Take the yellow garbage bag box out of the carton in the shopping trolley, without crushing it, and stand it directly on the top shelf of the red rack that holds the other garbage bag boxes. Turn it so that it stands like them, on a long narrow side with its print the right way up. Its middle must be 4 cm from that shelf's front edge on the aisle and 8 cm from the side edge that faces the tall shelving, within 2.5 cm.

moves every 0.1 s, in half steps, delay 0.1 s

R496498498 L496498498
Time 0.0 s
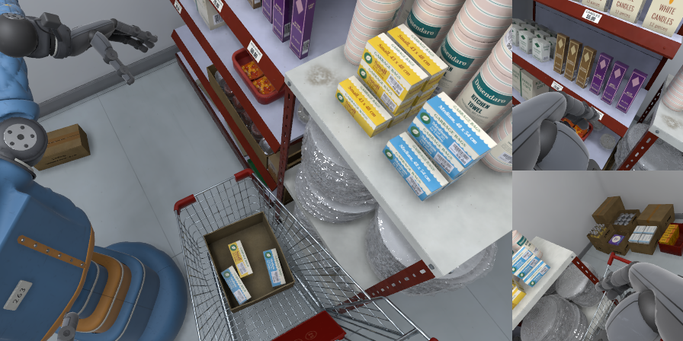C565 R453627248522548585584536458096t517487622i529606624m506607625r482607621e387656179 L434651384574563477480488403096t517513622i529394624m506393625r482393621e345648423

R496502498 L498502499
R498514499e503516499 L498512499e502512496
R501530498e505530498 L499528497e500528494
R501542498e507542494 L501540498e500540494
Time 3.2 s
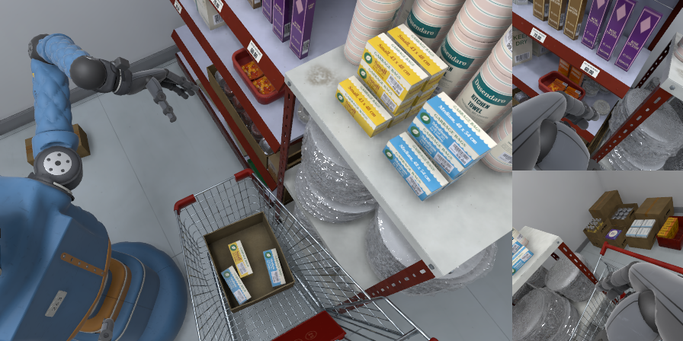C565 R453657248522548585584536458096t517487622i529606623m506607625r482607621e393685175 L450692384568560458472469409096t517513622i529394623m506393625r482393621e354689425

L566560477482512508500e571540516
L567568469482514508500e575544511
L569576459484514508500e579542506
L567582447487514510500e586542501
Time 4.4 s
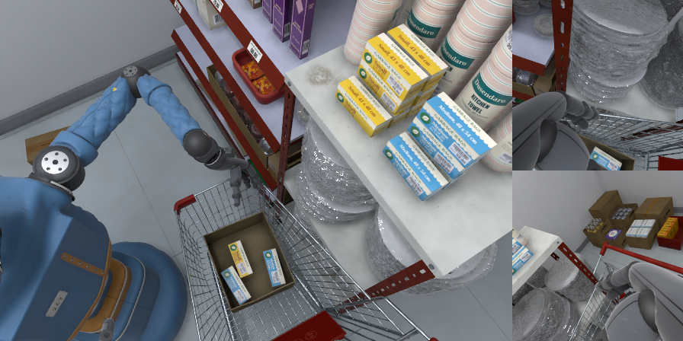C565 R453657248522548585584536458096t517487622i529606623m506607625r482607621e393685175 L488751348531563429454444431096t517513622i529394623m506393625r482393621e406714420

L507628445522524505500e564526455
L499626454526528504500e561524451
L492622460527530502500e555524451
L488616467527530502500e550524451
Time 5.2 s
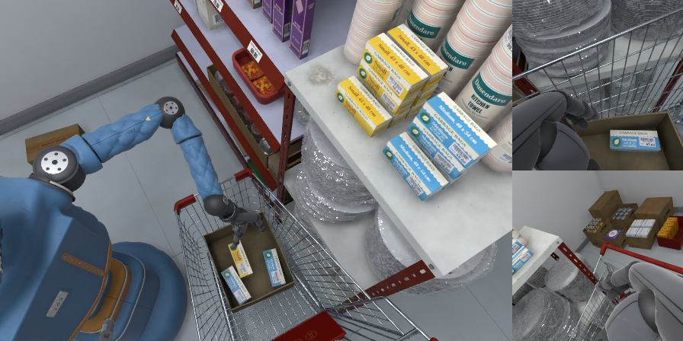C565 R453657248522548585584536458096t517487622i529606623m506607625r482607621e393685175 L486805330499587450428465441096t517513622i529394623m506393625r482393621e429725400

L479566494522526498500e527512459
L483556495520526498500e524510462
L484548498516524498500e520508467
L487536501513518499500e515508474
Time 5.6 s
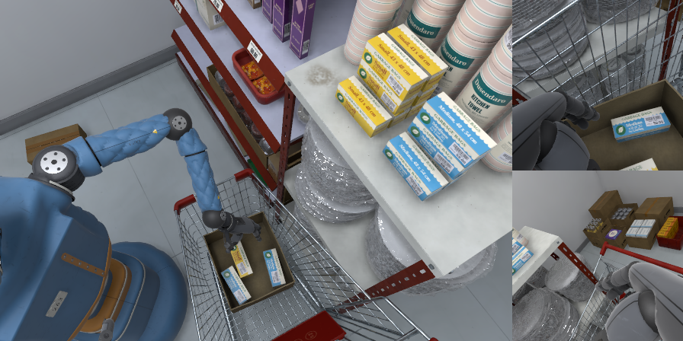C565 R453657248522548585584536458096t517487622i529606623m506607625r482607621e393685175 L482821329491594466416475452096t517513622i529394623m506393625r482393621e435727392

L488528502512514498500e511508479
L491520501509512499500e509504482
L494512500504508500500e508502486
L497502501503504499500
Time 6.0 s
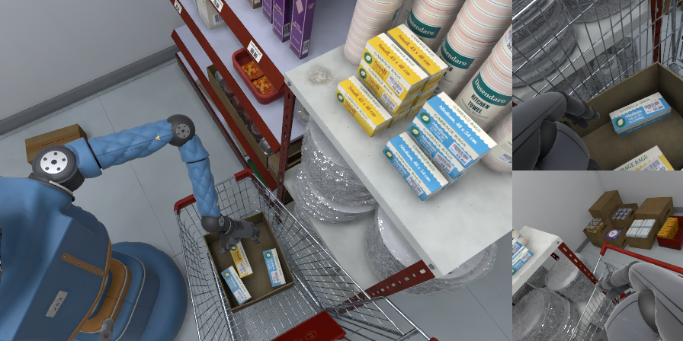C565 R453657248522548585584536458096t517487622i529606623m506607625r482607621e393685175 L479829329488596476410479462096t517513622i529394623m506393625r482393621e437729388

L497498501
hold
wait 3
L498494499
hold
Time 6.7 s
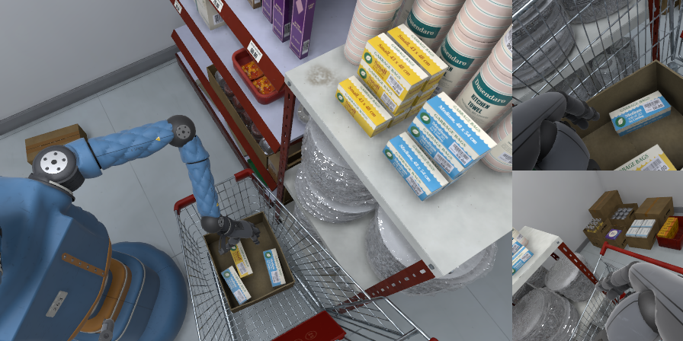C565 R453657248522548585584536459096t517487622i529606623m506607625r482607621e393685175 L479830329488597477409480463096t517513622i529394623m506393625r482393621e438729387

hold
hold
L493510501
L488526504
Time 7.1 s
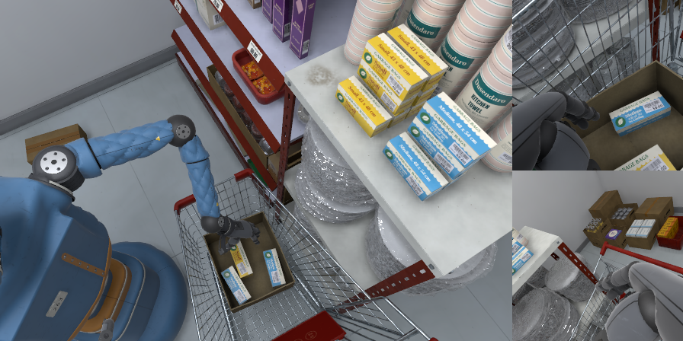C565 R453657248522548585584536459096t517487622i529606623m506607625r482607621e393685175 L479829329488597477409480463096t517513622i529394623m506393625r482393621e438728387

L484544507
L484554508
L481562510e496540483
L482562508e496540479
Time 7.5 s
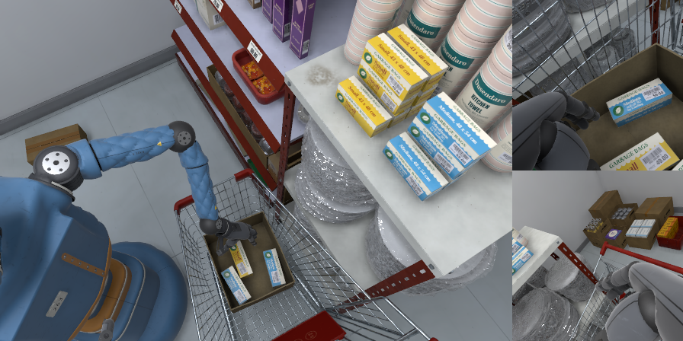C565 R453657248522548585584536458096t517487622i529606623m506607625r482607621e393685175 L476840331488597477409480463096t517513622i529394623m506393625r482393621e437734386

L485556505e496538479
L490548503e496534479
L495536502e497528481
L497524501e498520484
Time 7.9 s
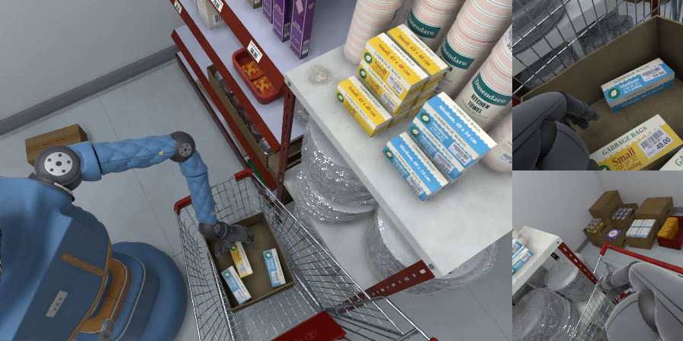C565 R453657248522548585584536458096t517487622i529606623m506607625r482607621e393685175 L473852332488597477409480463096t517513622i529394623m506393625r482393621e436743382

L497512501
hold
hold
L500508500500498500500t500498501i500502501m500503500r500503500
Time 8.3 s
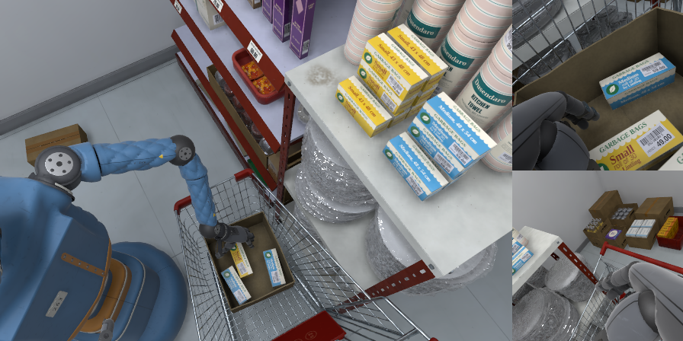C565 R453657248522548585584536459096t517487622i529606623m506607625r482607621e393685175 L473856332488597477409480463096t517513622i529394623m506393625r482393621e435745380

L500522500t500496501i500504501m500505500r500505500
L498532499m500505500r500505500
L500534500t500496501i499505501m500505500r500505500
L498530499501498498500t500492501i499506500m500505500r500505500
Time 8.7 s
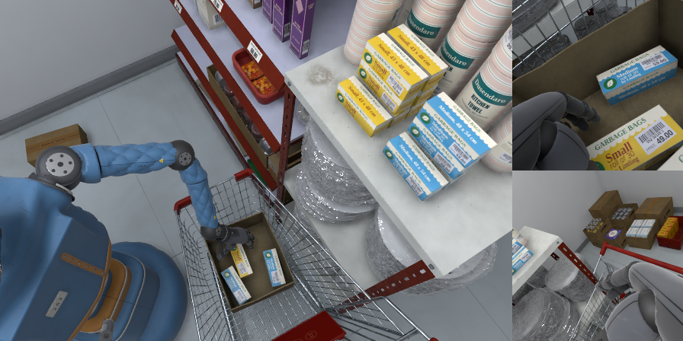C565 R453657248522548585584536458096t517487622i529606624m506607625r482607621e393685175 L474861332488597477410480462094t517509623i529398625m506398625r482398621e434749378

L498524499m500505500r500505500
L500518500i500504500m500505500r500505500
L498512499t500497500i500505500m500505500r500505500
L498504499t500497500m500505500r500505500
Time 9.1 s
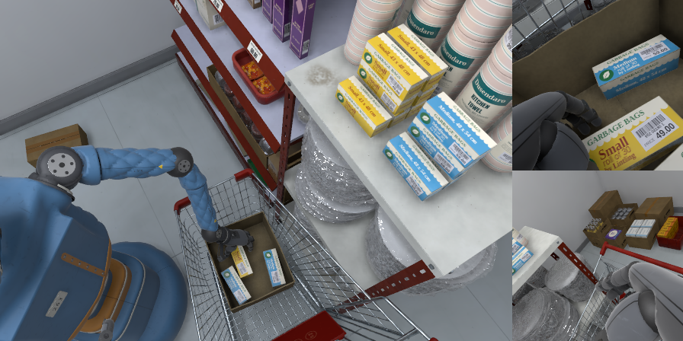C565 R453657248522548585584536458096t517487622i529606623m506607625r482607621e393685175 L474867332489597477410480461081t517501624i528404625m506404625r483404621e433754375

L497502501t500497500i500504500m500505500r500505500
Lt500497500i500504500m500505500r500505500
Lt500497500i500505500m500505500r500505500
L500498500t499497500m500505500r500505500
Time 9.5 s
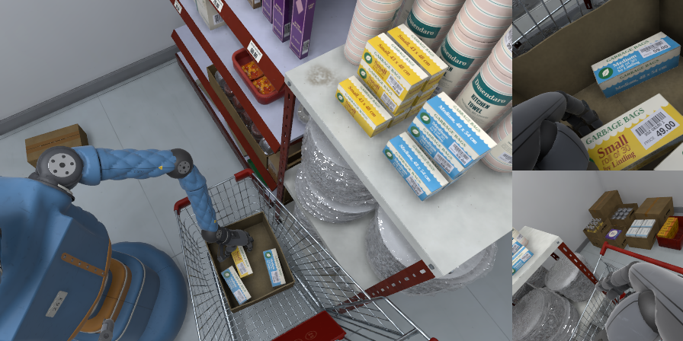C565 R453657248522548585584536459096t517487622i529606623m506607625r482607621e393685175 L474868332489597477410480461071t517498624i527410625m506410624r484410621e432755374

Lt499497500i500504500m500505500r500505500e506498491
Lt500497500i500505500m500505500r500505500
Lt500497500m500505500r500505500
L498496499t500497500i500505500m500505500r500505500
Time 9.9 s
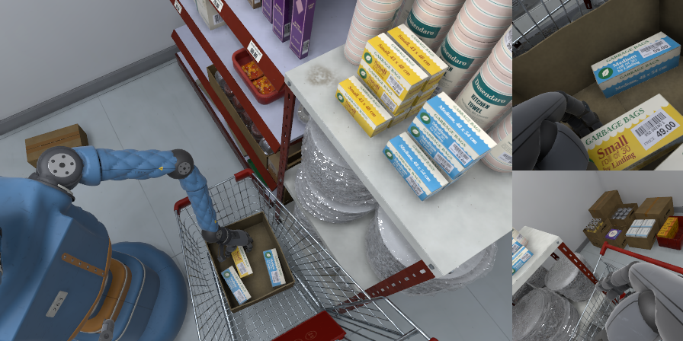C565 R453657247522548585584536458096t517487622i529606623m506607625r482607621e393685175 L474868332489597477410480461062t517495624i527416625m506416625r484416621e433754373

Lt500497500i500505500m500505500r500505500
Lt500497500i500505500m500505500r500505500
Lt500497500i500505500m500505500r500505500
Lt500496500i500505500m500505500r500505500
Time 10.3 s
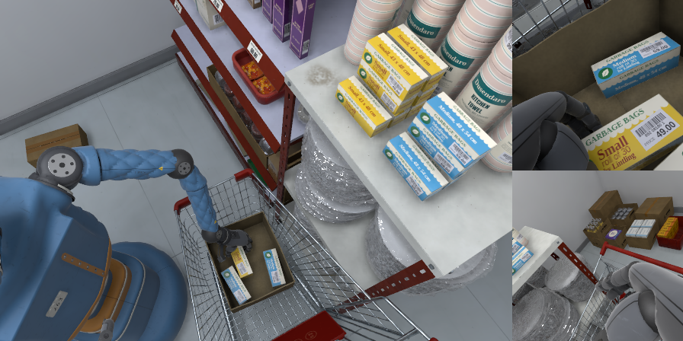C565 R453657248522548585584536459096t517487622i529606623m506607625r482607621e393685175 L474868332489597477410481461054t517492624i526421625m506421625r485421621e433754373

Lt500501500i500505500m500500499r500502500
Li499505500m500499500r500499500
Lt500496500i500501500m500501500r500501500
Lt500491499i500502499m500503500
Lt501487499i500504499m500504499
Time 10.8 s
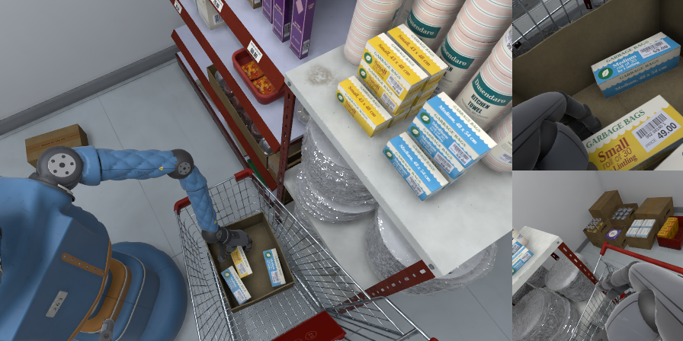C565 R453657248522548585584536459096t517487622i529606623m506607625r482607621e393685175 L474868332489597477410481461052t517493624i526426625m506423625r485424621e433754373

Lr500502500
Lt500488499i499507499m500505499
hold
hold
L498480499r500502499
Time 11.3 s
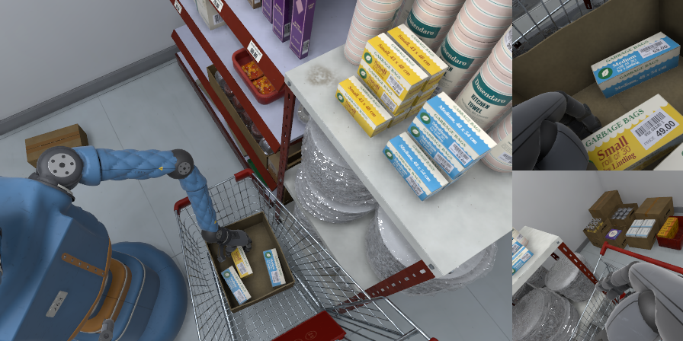C565 R453657248522548585584536459096t517487622i529606623m506607625r482607621e393685175 L474868332489597477410481461048t517490623i526425625m506425624r485425621e433754373

L498462499
L500438500498500499500
L499420502e514446536
L499404502e515434538
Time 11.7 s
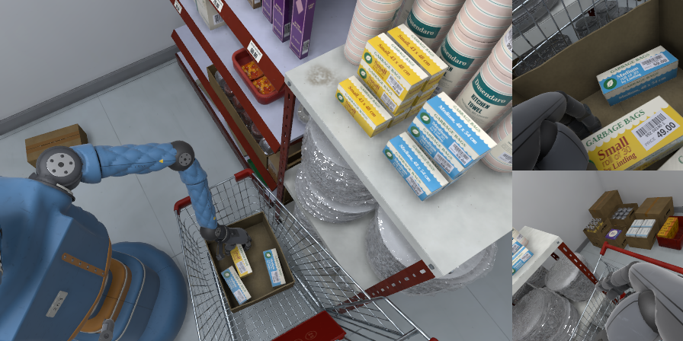C565 R453657248522548585584536459096t517487622i529606623m506607625r482607621e393685175 L474861332489597477410481461048t517490623i526425625m506425624r485425621e434749378

L497394501e509432542
L498390506e502432544
L499388508e495432543
L501390513e492434542
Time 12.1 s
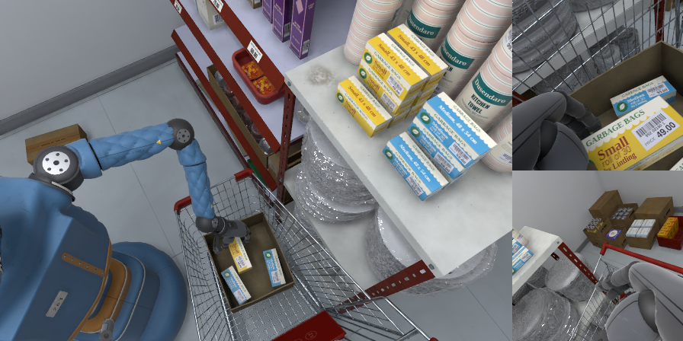C565 R453657248522548585584536459096t517487622i529606623m506607625r482607621e393685175 L474836333490597477410481461048t517490623i526425625m506425624r485425621e436734388

L502390516
L504392523
L504392528
L506394533e464448546
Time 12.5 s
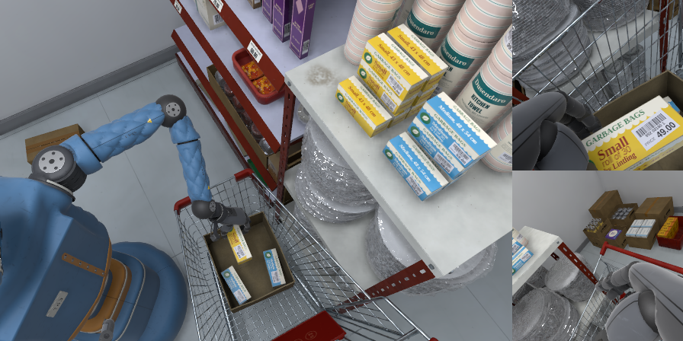C565 R453657248522548585584536459096t517487622i529606623m506607625r482607621e393685175 L475812337490597476410481461048t517490623i526425625m506425624r485425621e431721399

L506396537e461452542
L506398543e455462542
L507400546
L508402549
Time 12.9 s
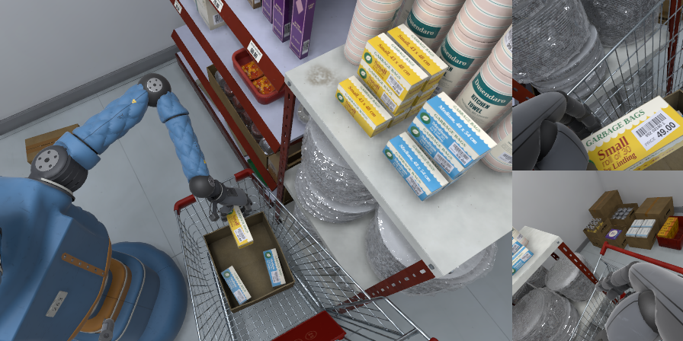C565 R453657248522548585584536459096t517487622i529606623m506607625r482607621e393685175 L476792345490597476410481461048t517490623i526425625m506425624r485425621e422711410

L510402549
L508402549
L509402547
L511402543503500497500
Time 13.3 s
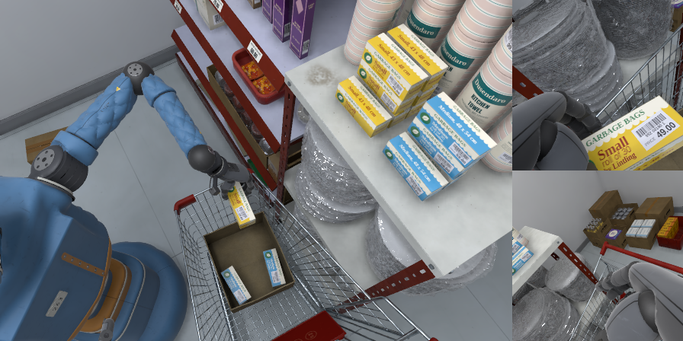C565 R453657248522548585584536459096t517487622i529606623m506607625r482607621e393685175 L479769357489597476410480461048t517490623i526425625m506425624r485425621e410708418

L510406539507498492500
L507418531513494484500
L504430521519492475500
L504436517522492472500
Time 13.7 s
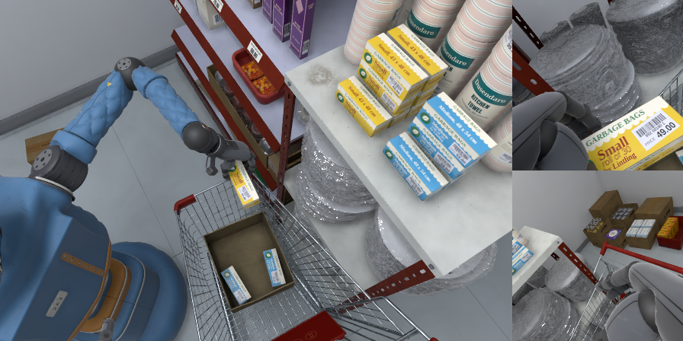C565 R453657248522548585584536459096t517487622i529606624m506607625r482607621e393685175 L481752365496598481410489459048t517490623i526425625m506425624r485425621e405707421

L505438515523492470500
L505438515523492470500e502488496
L503438514522492472500e504486495
L505438513522492472500e509486493
